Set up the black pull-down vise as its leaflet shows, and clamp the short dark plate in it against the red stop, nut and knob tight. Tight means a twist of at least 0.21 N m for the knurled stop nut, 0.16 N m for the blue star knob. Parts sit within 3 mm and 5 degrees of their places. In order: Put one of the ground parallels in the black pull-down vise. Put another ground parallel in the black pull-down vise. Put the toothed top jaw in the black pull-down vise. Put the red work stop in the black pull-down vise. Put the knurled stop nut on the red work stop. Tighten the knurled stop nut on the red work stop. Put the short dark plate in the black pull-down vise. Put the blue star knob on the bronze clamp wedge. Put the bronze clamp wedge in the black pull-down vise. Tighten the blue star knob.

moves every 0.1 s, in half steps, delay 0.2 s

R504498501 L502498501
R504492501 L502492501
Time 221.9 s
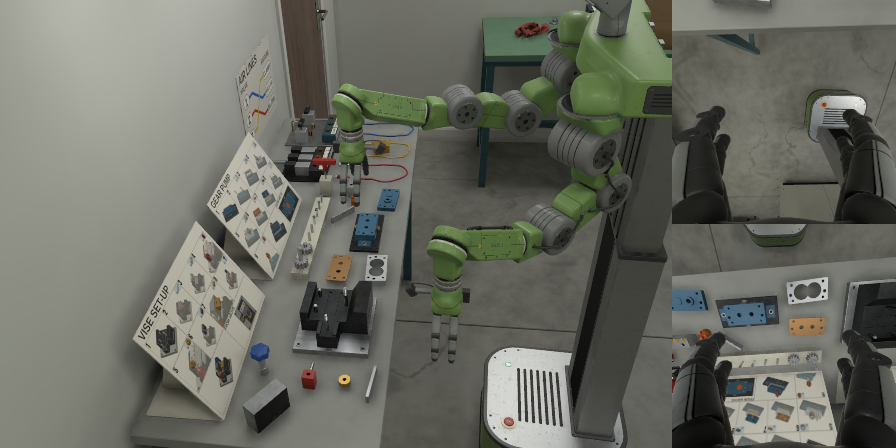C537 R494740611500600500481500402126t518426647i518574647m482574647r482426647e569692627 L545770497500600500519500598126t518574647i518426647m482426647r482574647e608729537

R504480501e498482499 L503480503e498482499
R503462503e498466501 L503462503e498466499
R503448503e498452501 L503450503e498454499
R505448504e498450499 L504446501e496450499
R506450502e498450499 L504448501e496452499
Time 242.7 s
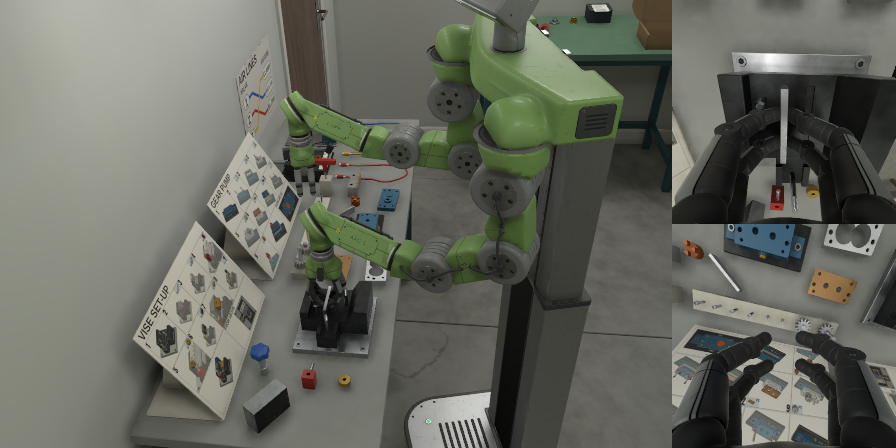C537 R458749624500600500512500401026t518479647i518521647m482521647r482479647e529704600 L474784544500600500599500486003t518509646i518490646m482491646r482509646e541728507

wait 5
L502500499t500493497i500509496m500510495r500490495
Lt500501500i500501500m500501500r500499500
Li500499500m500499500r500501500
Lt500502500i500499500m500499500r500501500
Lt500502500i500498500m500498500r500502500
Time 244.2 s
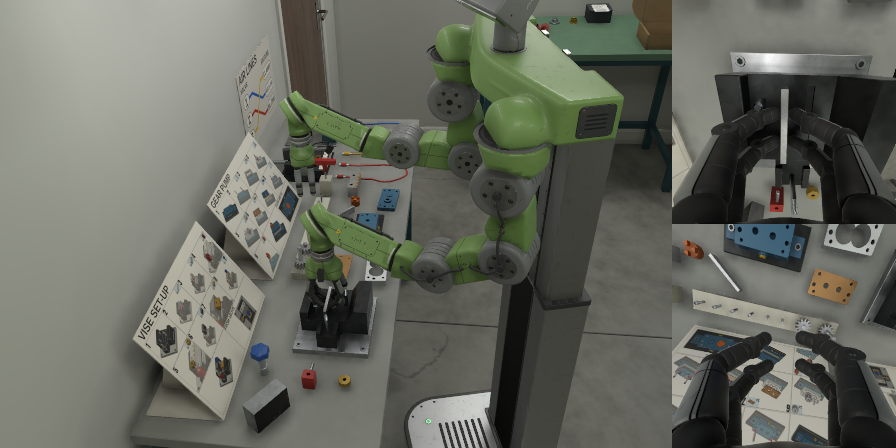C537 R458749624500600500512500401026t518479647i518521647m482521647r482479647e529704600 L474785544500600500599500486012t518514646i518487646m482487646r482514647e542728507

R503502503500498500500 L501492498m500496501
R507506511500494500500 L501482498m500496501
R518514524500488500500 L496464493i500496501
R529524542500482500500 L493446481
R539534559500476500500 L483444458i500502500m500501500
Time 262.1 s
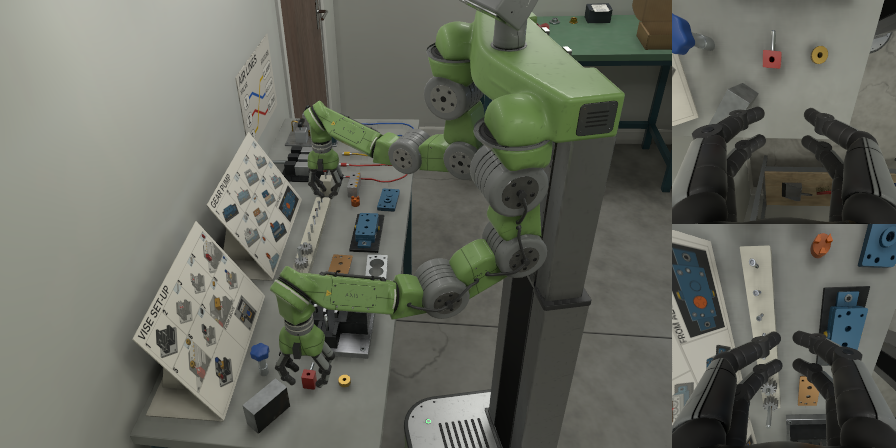C537 R471769652500600499599500486012t518489646i518518647m482518647r482490647e534712607 L466771470500600500599500486044t518530647i518470647m482470647r482530647e540725485

R538498605
R538498605
R538500605
R536500603
R535506600
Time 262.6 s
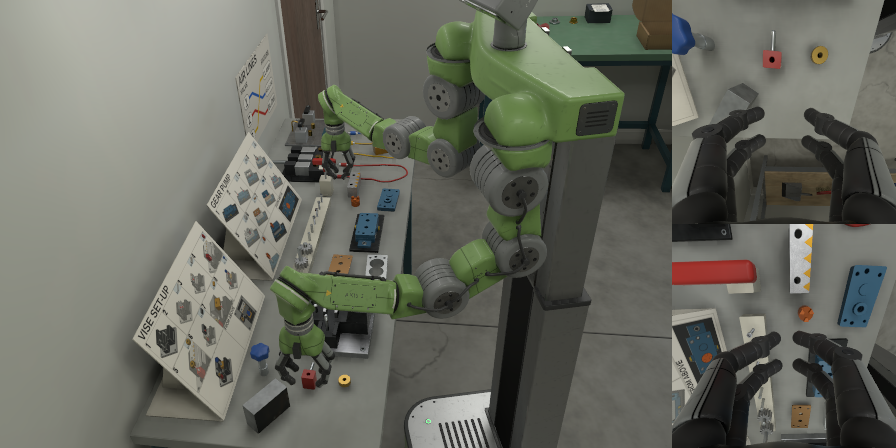C537 R480769680500600498599500486012t518489646i518518647m482518647r482490647e531709622 L466771470500600500599500486044t518530647i518470647m482470647r482530647e540725485

R533516593
R529528579
R522542559
R514552538
R507550519
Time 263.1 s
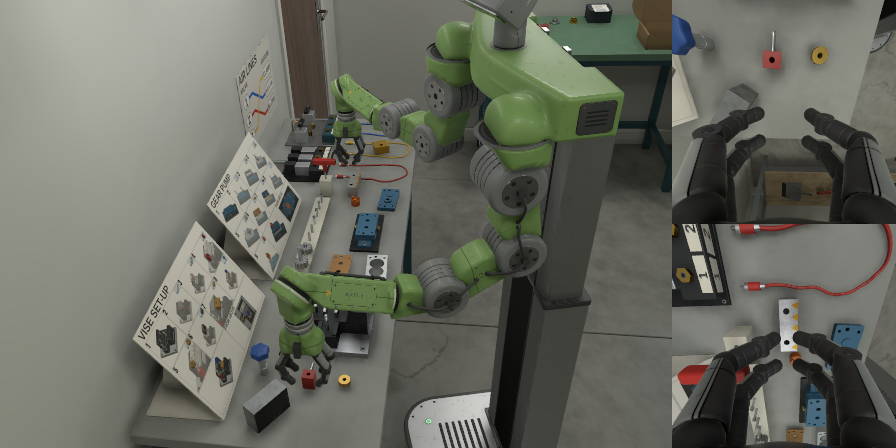C537 R489773705500600498599499486012t518489646i518518647m482518647r482490647e528704640 L466770470500600500599500486044t518530647i518470647m482470647r482530647e540725485

R503536505
R501518498
hold
R501500496
hold
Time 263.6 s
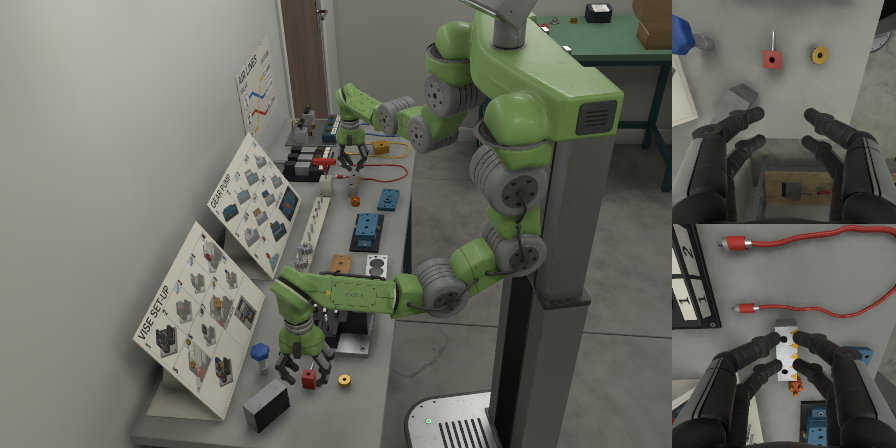C537 R491784711500600499599500486012t518489646i518518647m482518647r482490647e528706645 L466771470500600500599500486044t518530647i518470647m482470647r482530647e540725485

hold
hold
R501496496
R499496496
hold
hold
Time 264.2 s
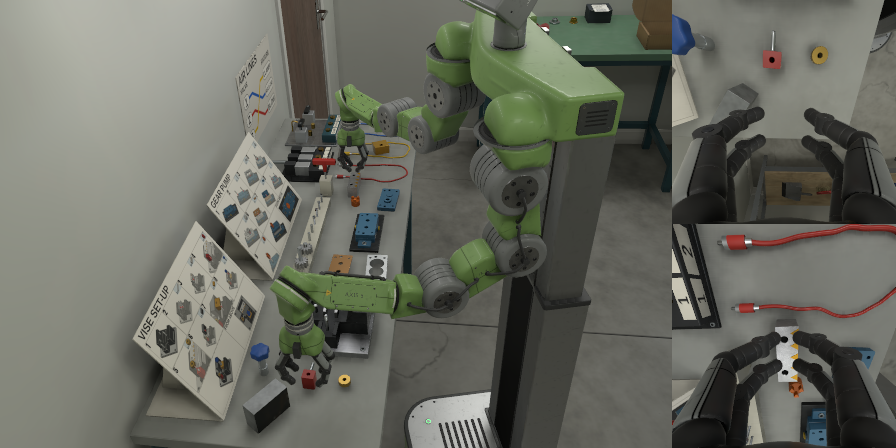C537 R490784710500600499599500486012t518489646i518518647m482518647r482490647e528706645 L466771470500600500599500486044t518530647i518470647m482470647r482530647e540725485

hold
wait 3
R503498497t500492500i500501500m500501500r500492500
R503500497t500487500i500506500m500506500r500486500
R504504495t500483500i500512500m500512500r500482500
R504506495t500486500i500513500m500513500r500484500
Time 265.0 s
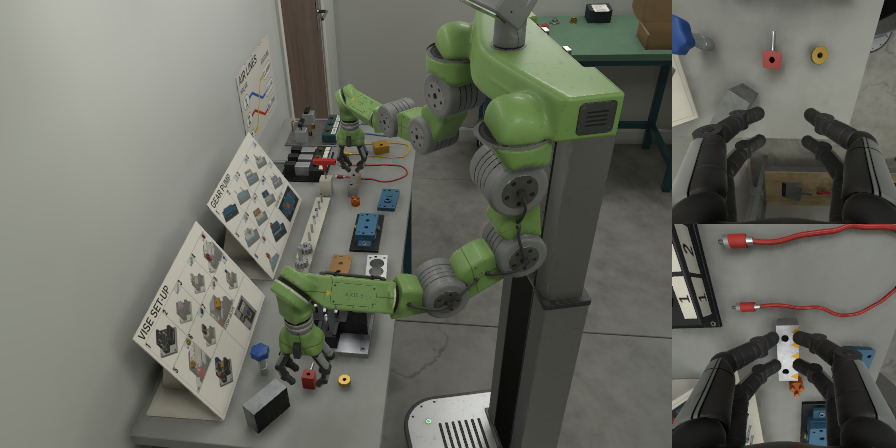C537 R490784710500600499599500486017t518485646i518518647m482518647r482486647e528707644 L466771470500600500599500486044t518530647i518470647m482470647r482530647e540725485

R504506495
R506506495
R506506493
R506506493
R504508493502500501500
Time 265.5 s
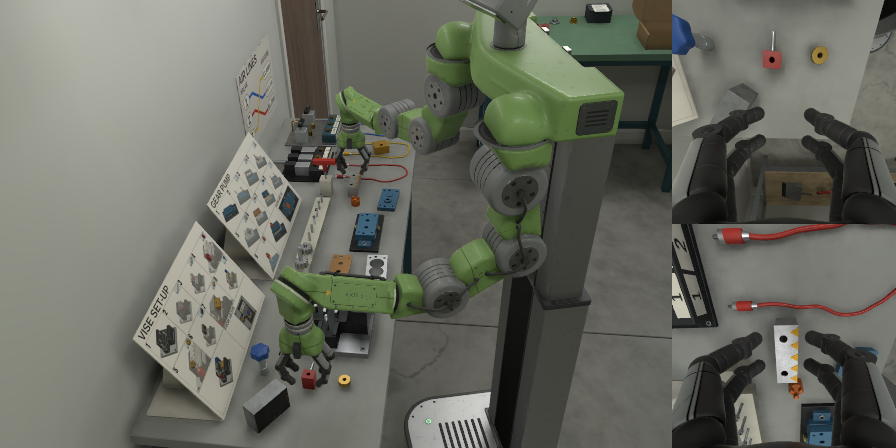C537 R491786709500600499599500486048t518468647i518532647m482532647r482468647e528708644 L466771470500600500599500486044t518530647i518470647m482470647r482530647e540725485

R504512495
R504520495
R504526495
R503526497
R503522497
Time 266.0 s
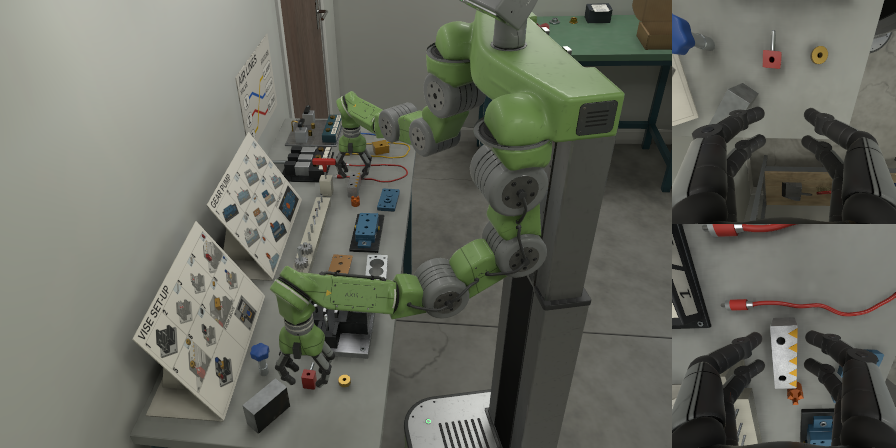C537 R491790708500600500599500486048t518468647i518532647m482532647r482468647e528710643 L466771470500600500599500486044t518530647i518470647m482470647r482530647e540725485

R502514499
hold
hold
hold
hold
hold
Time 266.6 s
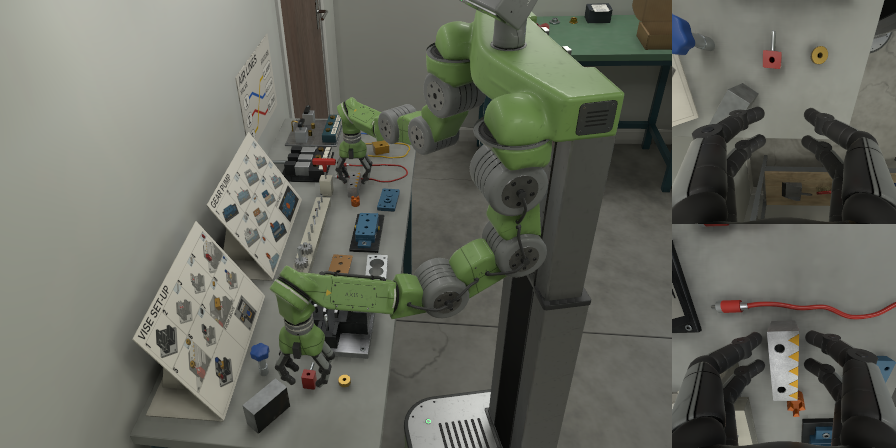C537 R491794708500600500599500486048t518468647i518532647m482532647r482468647e528711643 L466771470500600500599500486044t518530647i518470647m482470647r482530647e540725485

hold
Rt500505500i500494500m500494500r500506500
Rt500511500i500488500m500488500r500511500
Rt500512500i500487500m500487500r500512500
Rt500503499i500494498m500494498r500505499
Rt500513495i500480492m500480492r500519493
Rt500525488i500464481m500464481r500535482
Rt500533484i500456474m500456474r500544474
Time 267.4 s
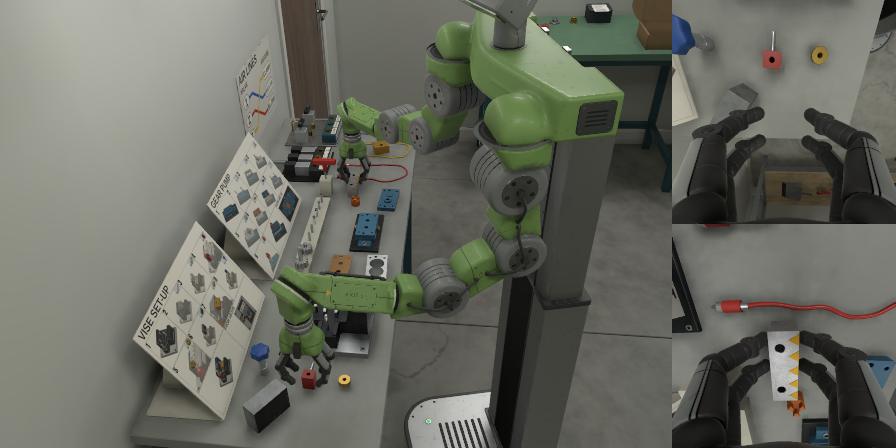C537 R491794708500600500599500486030t518477647i518523647m482523647r482477647e528711643 L466771470500600500599500486044t518530647i518470647m482470647r482530647e540725485

hold
R502488499t500531484
R503474497
R502448499
R500416500e501468496 Le498502499
R499384496
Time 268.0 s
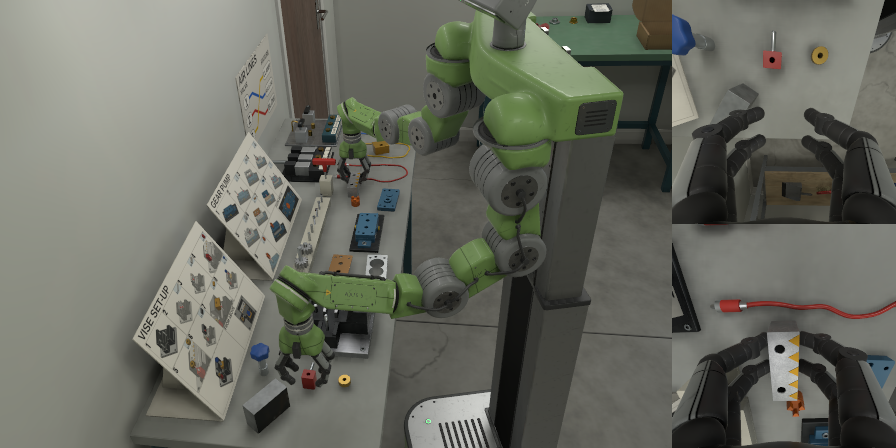C537 R492793708500600500599500486026t518479645i518521646m482521646r482479646e529711642 L466771470500600500599500486044t518530647i518470647m482470647r482530647e540725485

R497372489
R487390467
R469424435
R456458408
R452478396
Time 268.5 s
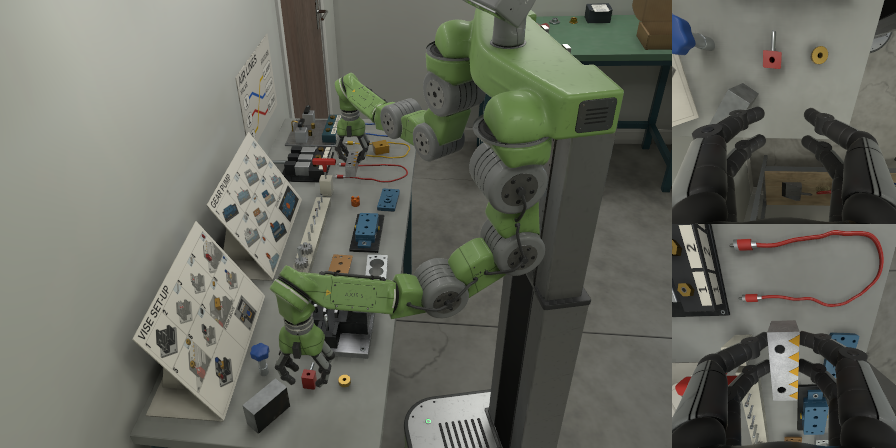C537 R490768704499600501599501486026t518479645i518521646m482521646r482479646e530704635 L466770470500600500599500486044t518530647i518470647m482470647r482530647e540725485

R450486393
R450490393
R450490393
R452490394
R453490392
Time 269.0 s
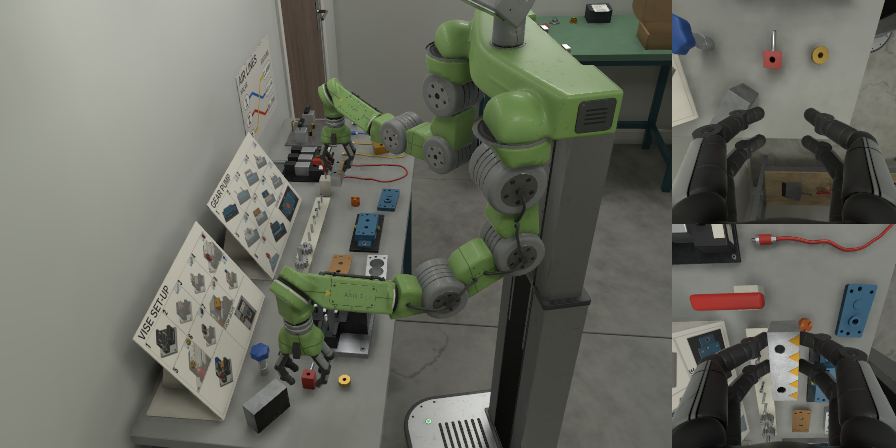C537 R478766681500600501599500486026t518479645i518521646m482521646r482479646e530708622 L466771470500600500599500486044t518530647i518470647m482470647r482530647e540725485

R453490392e494502457 Le498502499
R458492389e496502457
R462490389e499502460
R469492386e504506459
R475490386e505506462
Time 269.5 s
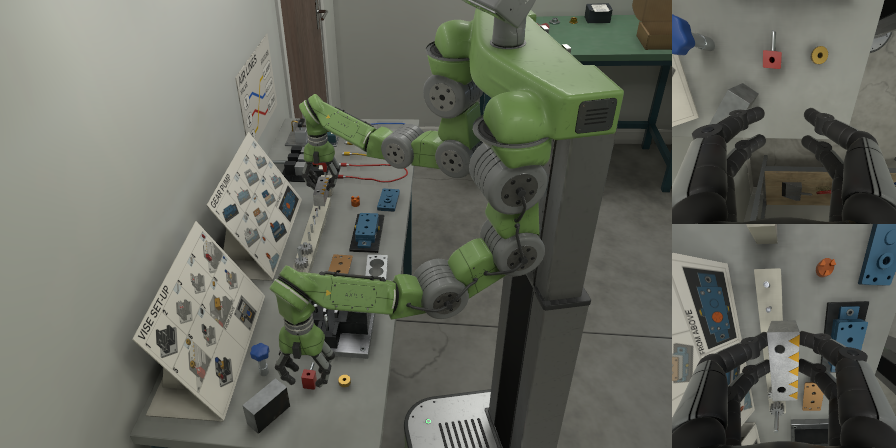C537 R465766651500600501599500486026t518479645i518521646m482521646r482479646e530711607 L466771470500600500599500486044t518530647i518470647m482470647r482530647e540726485

R484492385e509506463
R489490384e511504464
R495492384e512506466
R501490384e514506469
R508492383e517506470
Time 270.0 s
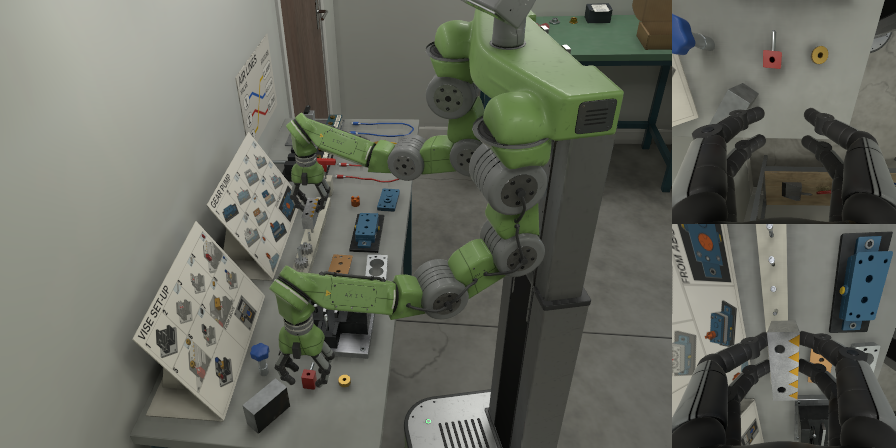C537 R460766621500600501599500486026t518479645i518521646m482521646r482479646e534714596 L466771470500600500599500486044t518530647i518470647m482470647r482530647e540726485

R511490384e519504472
R518492384e518504474
R519492387e515504477
R520492385e511504478
R519492387e504506478 Le500490500
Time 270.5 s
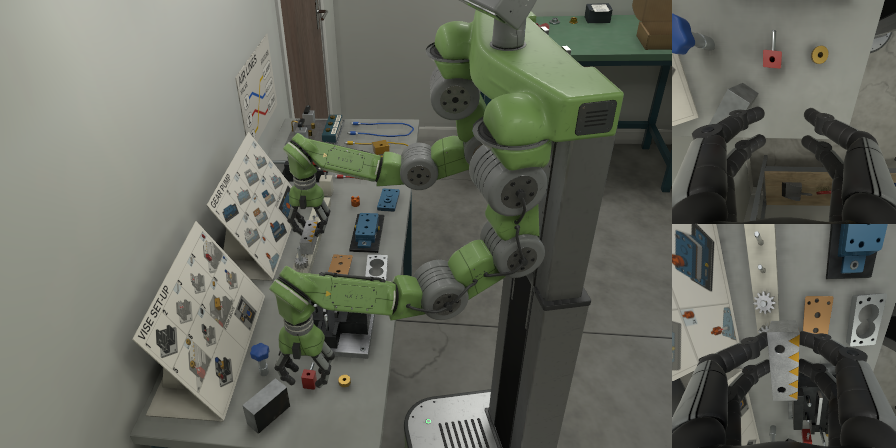C537 R462766592500600501599500486026t518479645i518521646m482521646r482479646e540716589 L466771470500600500599500486044t518530647i518470647m482470647r482530647e540726485

R521494387e500506479
R521492387e496504478
R520498391e490504476
R517502401e488504476
R513512427
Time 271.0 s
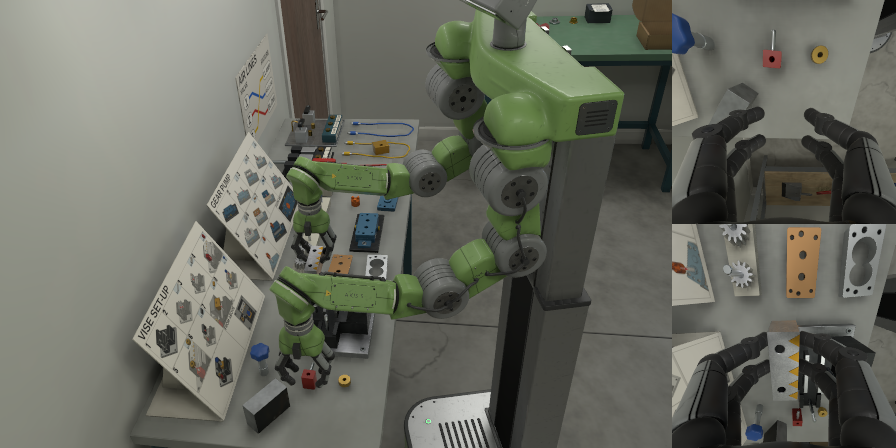C537 R467766562500600501599500486026t518479645i518521646m482521646r482479646e540717583 L466771470500600500599500486044t518530647i518470647m482470647r482530647e540725485

R508518459
R504516487
R502504499
hold
hold
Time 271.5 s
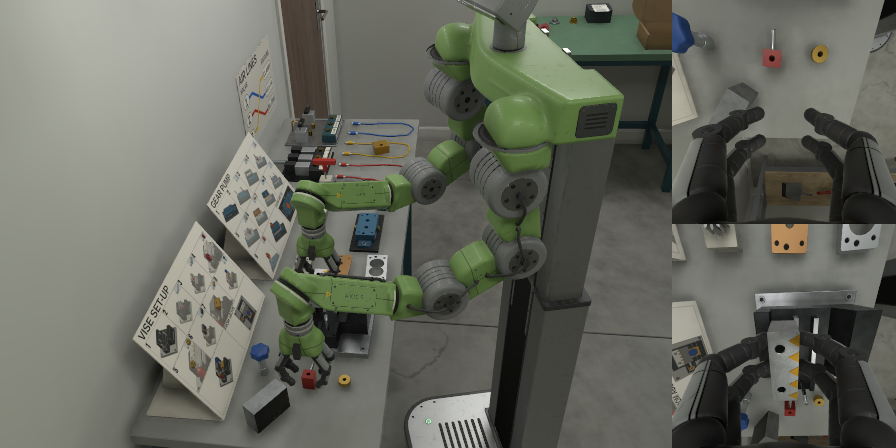C537 R469771549500600501599500486026t518479645i518521646m482521646r482479646e539720581 L466771469500600500599500486044t518530647i518470647m482470647r482530647e540725485

hold
R502492501498498499500
hold
R502492501498500501500
hold
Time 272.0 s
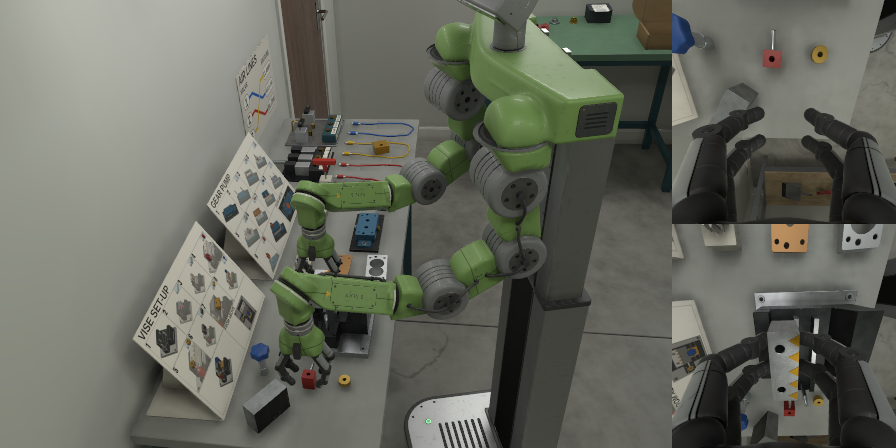C537 R469771549500600501599500486026t518479645i518521646m482521646r482479646e539720581 L466771469500600500599500486044t518530647i518470647m482470647r482530647e540725485

hold
hold
hold
R503494503
hold
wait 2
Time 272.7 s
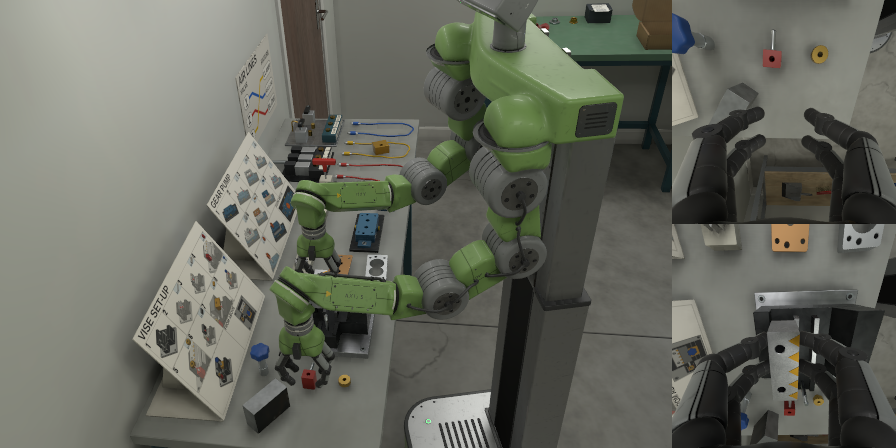C537 R469771549500600500599500486026t518479645i518521646m482521646r482479646e540720581 L466771469500600500599500486044t518530647i518470647m482470647r482530647e540725485

R501496502496500501500
R501500502495498503500
R501502502
R502500501498500501500
R501498502
R502498501
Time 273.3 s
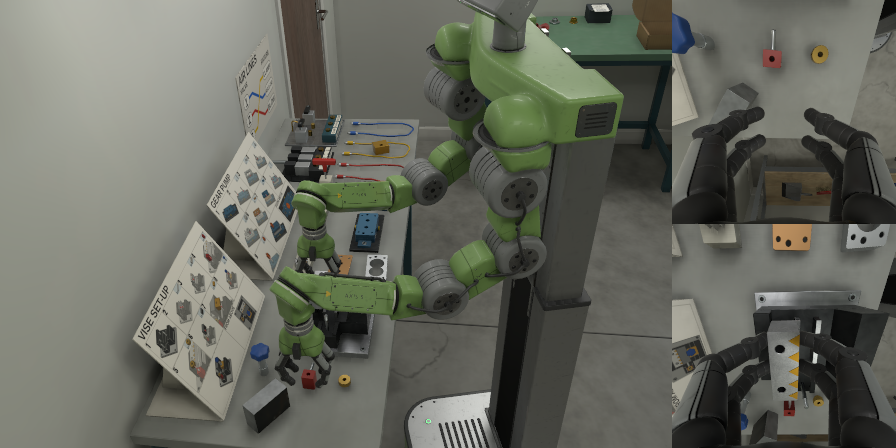C537 R469773550499600499599501487026t518479645i518521646m482521646r482479646e540721581 L466771470500600500599500486044t518530647i518470647m482470647r482530647e540725485

R504498501
R504498501
R504498501
R502498501
R502498501
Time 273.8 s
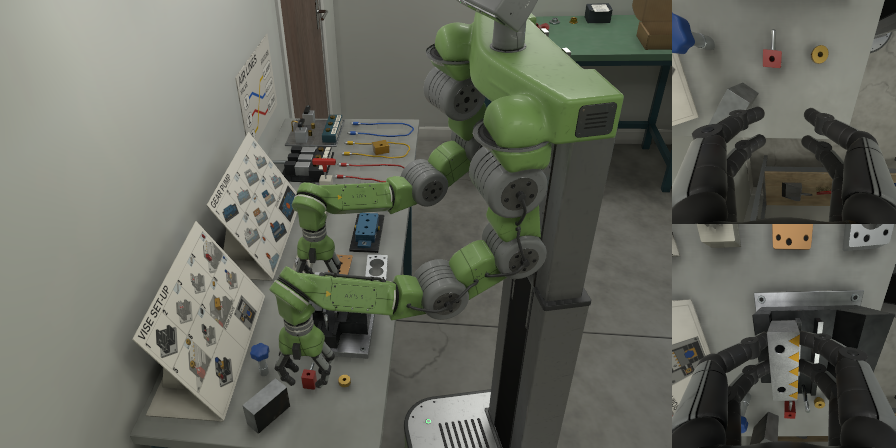C537 R469774550499600498599501487026t518479645i518521646m482521646r482479646e540722581 L466771470500600500599500486044t518530647i518470647m482470647r482530647e540725485

R502498501
hold
hold
R504492501
hold
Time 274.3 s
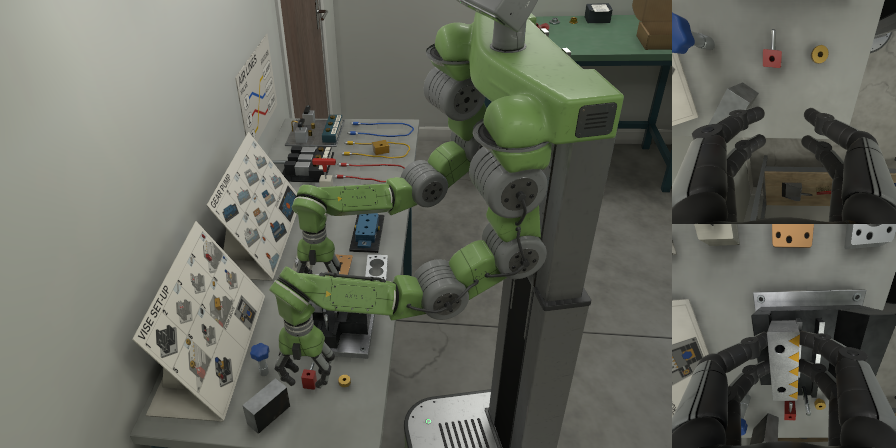C537 R469775550499600498599501487026t518479645i518521646m482521646r482479646e540722581 L466771469500600500599500486044t518530647i518470647m482470647r482530647e540725485

R504494501
R503500503
R504508501
R504512501
R504512501
R504508501i500458476r500543474
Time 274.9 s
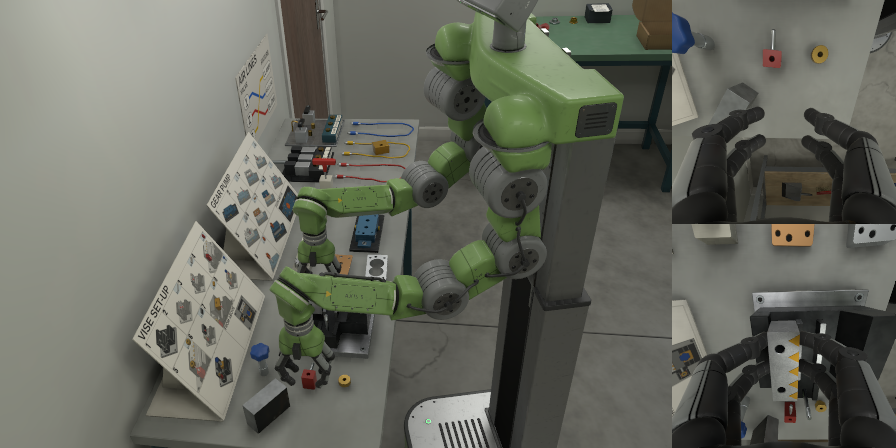C537 R469777550499600498599501486026t518479645i518521646m482521646r482479646e540723582 L466771469500600500599500486044t518530647i518470647m482470647r482530647e540725485

R504504501
R504500501
hold
hold
hold
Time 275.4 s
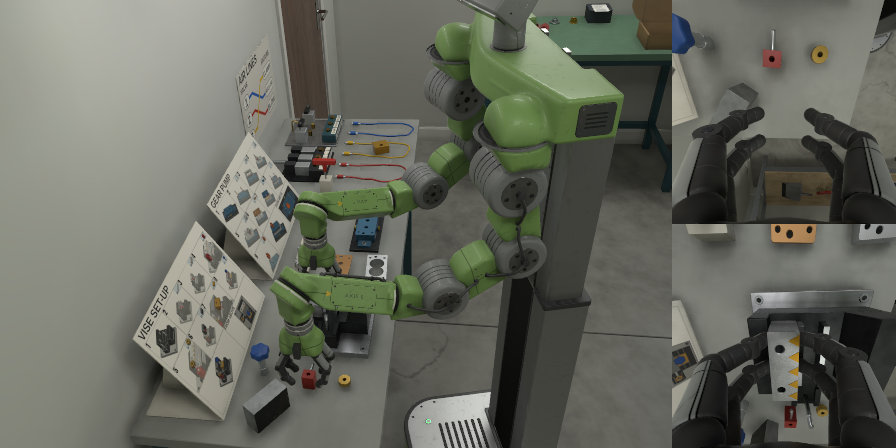C537 R469780550499600498599501487026t518479645i518521646m482521646r482479646e541724582 L466771470500600500599500486044t518530647i518470647m482470647r482530647e540725485

R504504501500500500500t500516494i500476491m500476490r500524490
Rt500499500i500499500m500499500r500501500
Ri500501500m500501500r500499500
Rt500499500i500501500m500501500r500499500
Rt500499500i500502500m500502500r500499500
Rt500498500i500502500m500502500r500499500
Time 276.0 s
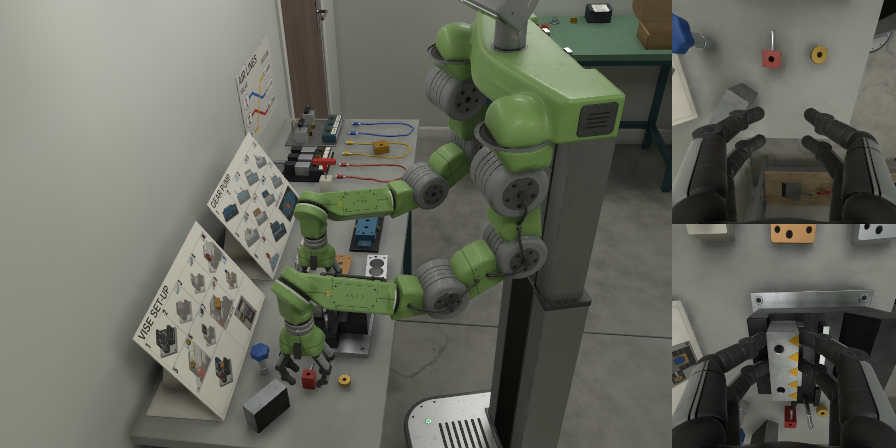C537 R469780549499600498599501486031t518476646i518523646m482523646r482476646e540724581 L466771470500600500599500486044t518530647i518470647m482470647r482530647e540725485

Rt500495500i500506500m500506500r500495500
Rt500493500r500493500
Rt500493501r500493501
Rt500494501r500494501
R501498502t500498501r500497501 L500500506500502500500
R501488502t500503500i500493499m500493499r500506499 L497500518
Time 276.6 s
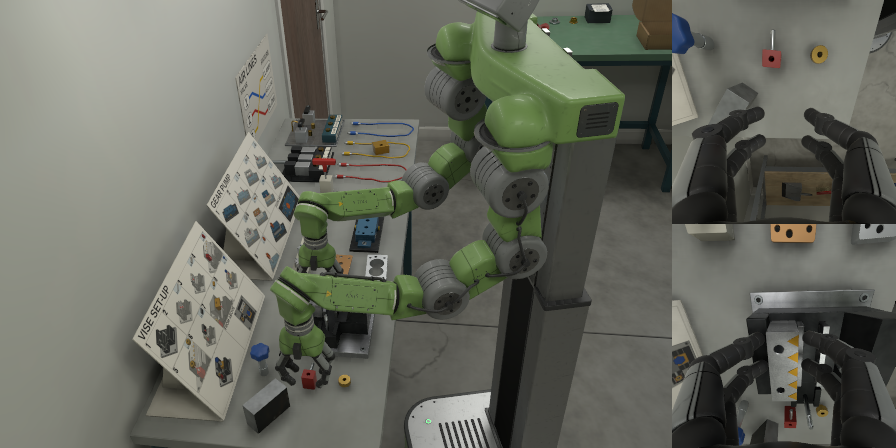C537 R469780549499600498599501487043t518470646i518529646m482529646r482472646e541724582 L466771469500600500599500486044t518530647i518470647m482470647r482530647e540725485

R500468508t500512498i500484496m500483496r500517496 L493506538500504500500
R495448515t500519495i500474492m500474492r500527492 L489514557500508500500
R485448537t500497501i500506502m500507502r500494502 L489530564500508500500
R470464566 L491544558500508500500
R459482588t500489503r500483504 L495548538
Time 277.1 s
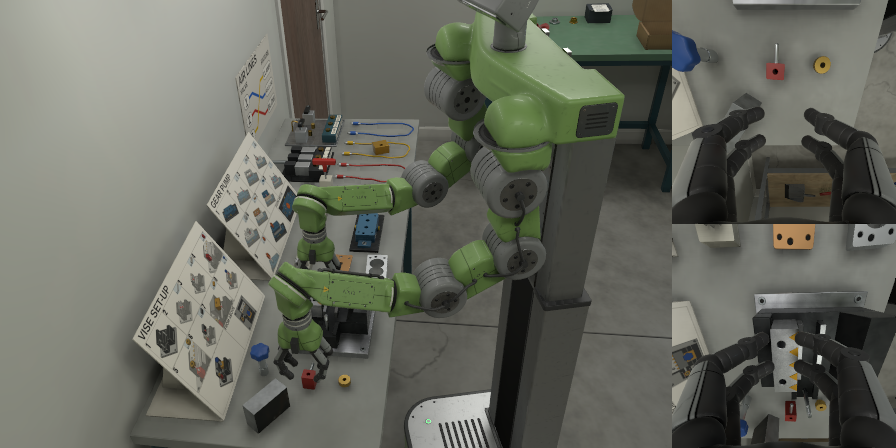C537 R469774551499600498599501486019t518480644i518515643m482514643r482485643e540722582 L464772476500600500598500483044t518530647i518470647m482470647r482530647e539726487

R456492593502500499500i500507501m500507501 L497540518
R459498596 L501526504
R465500598
R475498599
R484496602502500501500
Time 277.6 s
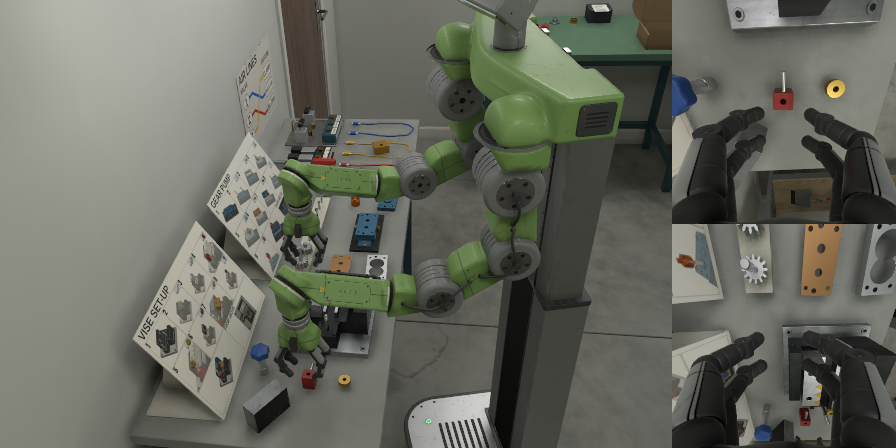C537 R457769574500600498599500487042t518471647i518529647m482529647r482471647e533718586 L462783485501600500598499479044t518530647i518470647m482470647r482530647e539729489

R496498603
R504500606e494488527
R511500603
R515500598
R519502591502500499500
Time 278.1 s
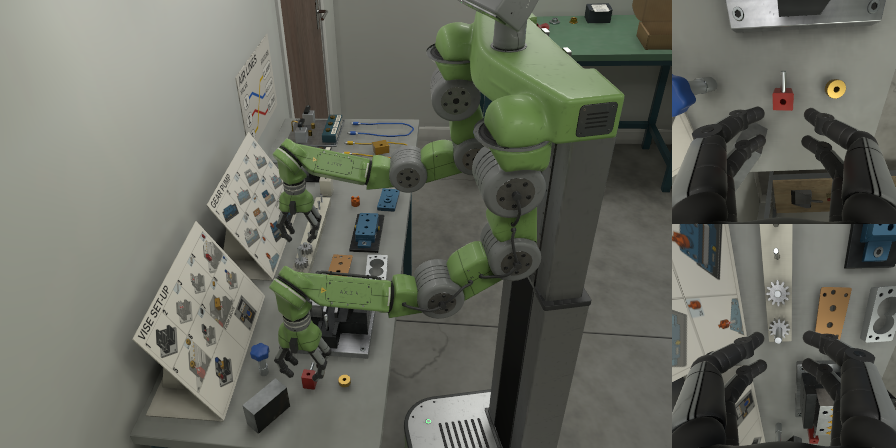C537 R454769601500600499599500487043t518471647i518529647m482530647r482471647e531715593 L463783485500600500598500479044t518530647i518470647m482470647r482530647e539728489

R519502585
R514506567
R509512540
R507510519
R505504506
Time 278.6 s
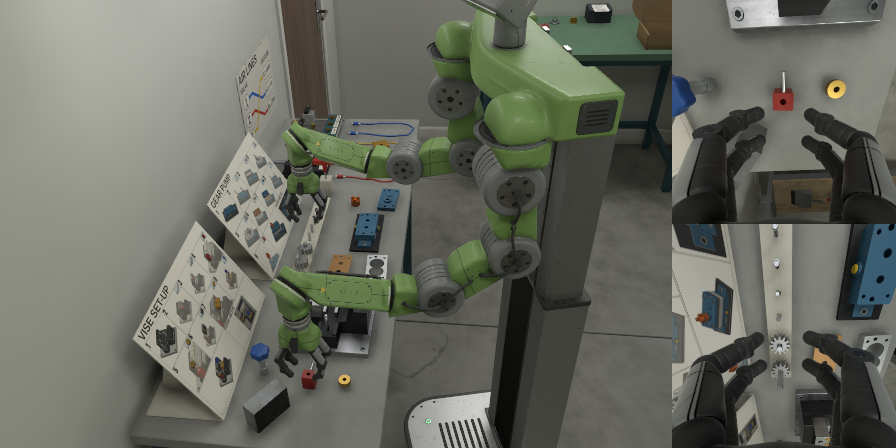C537 R458770621500600499599499487043t518471647i518529647m482530647r482471647e531715598 L463783485500600500598500479044t518530647i518470647m482470647r482530647e539728489

hold
hold
hold
L502500501
hold
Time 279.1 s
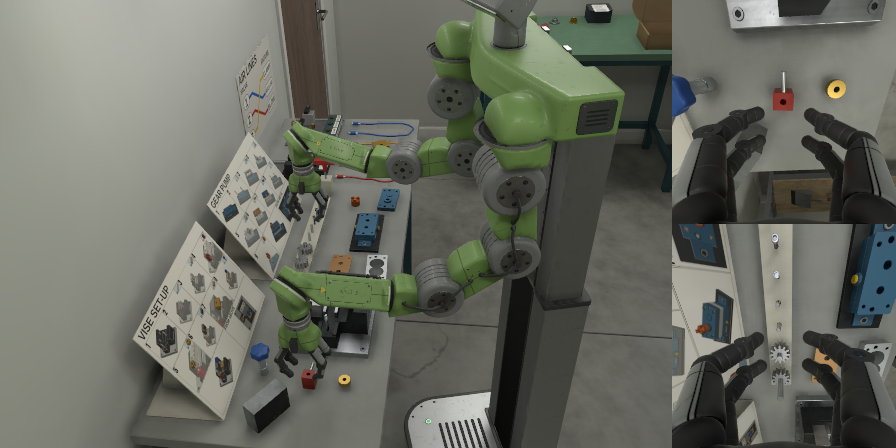C537 R458772624500600500599499487043t518471647i518529647m482530647r482471647e531716599 L463783485500600500598500479044t518530647i518470647m482470647r482530647e539728489

R501498498
L502498501
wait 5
Rt500495500i500505500m500505500r500495500 L502508501
Rt500489500i500511500m500511500r500489500 L500518500
R502496499t500488500i500513500m500513500r500487500 L500532500499498502500
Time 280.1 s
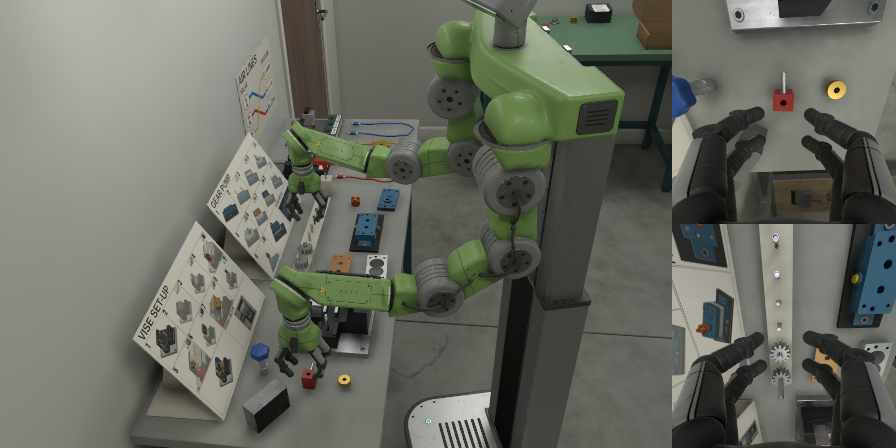C537 R458771623500600500599499487043t518471647i518529647m482530647r482471647e531716599 L463783485500600500598500479044t518530647i518470647m482470647r482530647e539728490

L502540501
Rt500496500 L504540501
L502534501
L502526499
L502520499
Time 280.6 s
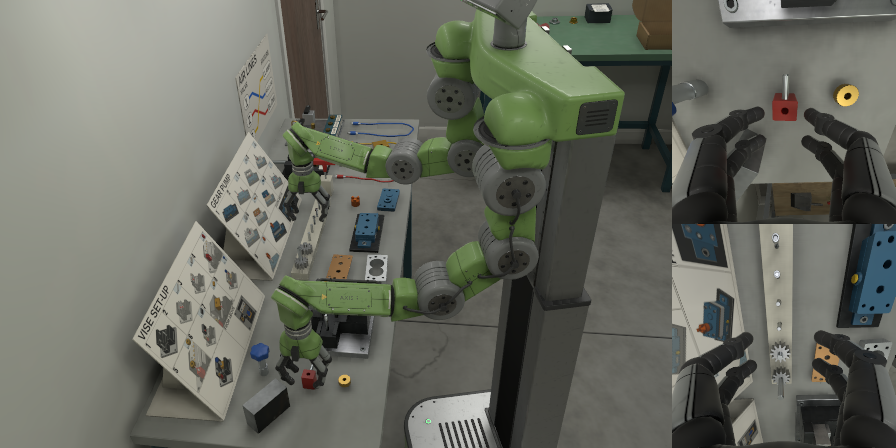C537 R458771623500600500599500487069t518458647i518542647m482543647r482457647e531715599 L462792485500600500598500480044t518530647i518470647m482470647r482530647e540731490

L502512499
hold
hold
hold
hold
hold
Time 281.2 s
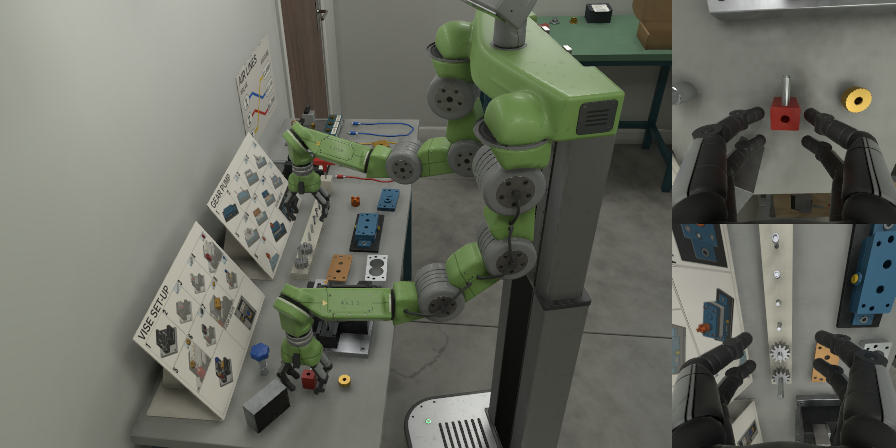C537 R458771623500600500599499487070t518457647i518543647m482543647r482457646e531715599 L462796485500600500598500480044t518530647i518470647m482470647r482530647e540732490

hold
Lt500495500i500506500m500506500r500494500
Lt500489500i500511500m500511500r500489500
Lt500492498i500512497m500512497r500488497
Lt500499500i500502500m500502500r500498500
Lt500501500i500500501m500502500r500498500
Lt500486496i500517494m500516495r500484495
Lt500474489i500535482m500534483r500466483
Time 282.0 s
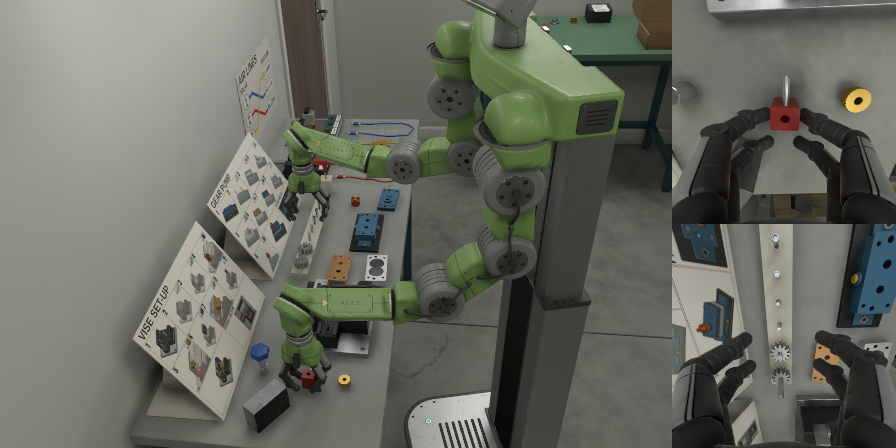C537 R458771623500600500599499487070t519457647i518543647m482543647r482457646e531715599 L462796485500600500598500480028t518523646i518479646m482481645r482519645e540732490

Lt500467483i500544472m500540474r500460474
L502492499t500472486i500540477m500524485r500476485
L502480499t500476489i500534482m500518490r500482490
L502458499t500479491i500531486m500514493r500486493
L500432500t500481492i500528487m500512494r500488494
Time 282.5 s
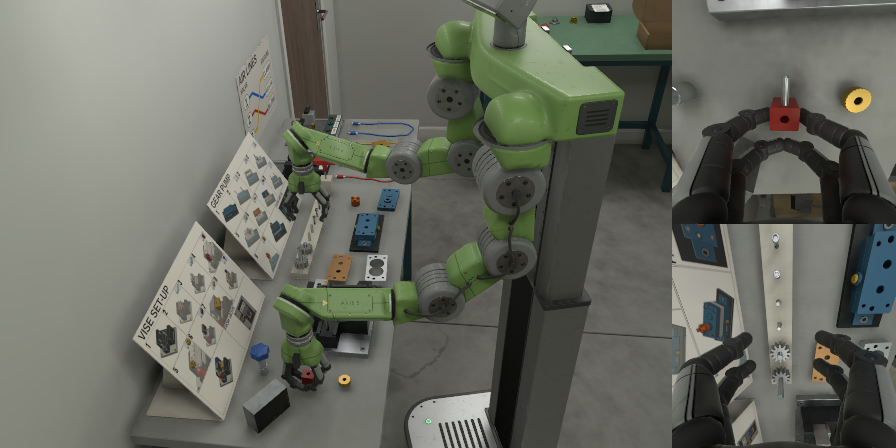C537 R458771623500600500599499487070t519457647i518543647m482543647r482457646e531715599 L462795485500600500598500480023t518520646i518480646m482495640r482505640e540732490

L503410505t500483493i500526489m500510495r500490495
L507398512t500484494i500525490m500509496r500491496
L512400529501498498500i500524490m500508496r500492496
L519410549501496498500i500523491m500507497r500492497
L528434573501496498500t500485494i500522491r500493497
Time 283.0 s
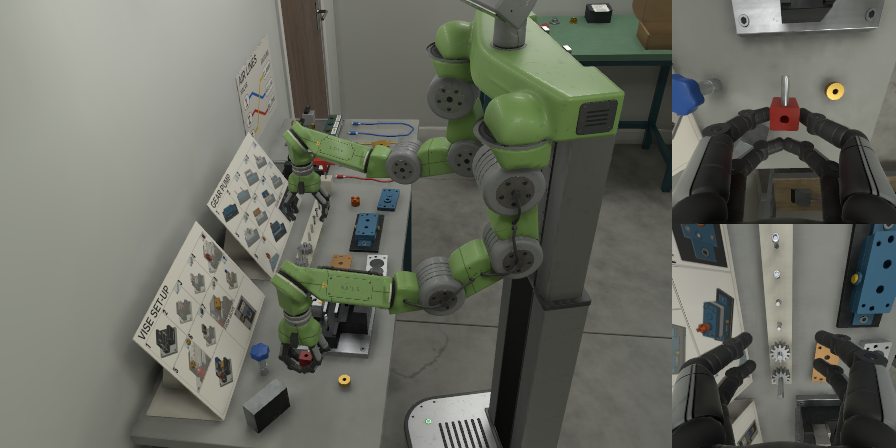C537 R458771623501600500599499487070t519457647i518543647m482543647r482457646e531715599 L463775487499600499598501480024t518520646i518480646m482494641r482506641e540725490

L534464589501496498500m500506497r500494497
L537486594501494498500t500486495i500521492e518494524
L534498589502494499500i500520492m500505497r500495497
L529504571502496499500m500505498
L520508546
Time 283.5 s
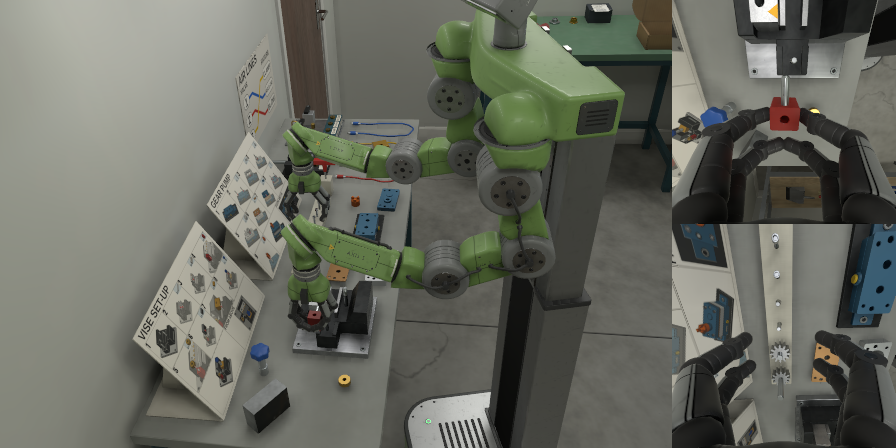C537 R458771623500600500599499487070t519457647i518543647m482543647r482457646e531716599 L470764507499600499599501484024t518520646i518480646m482494641r482506641e545721496

L512508522
hold
hold
L502498499
hold
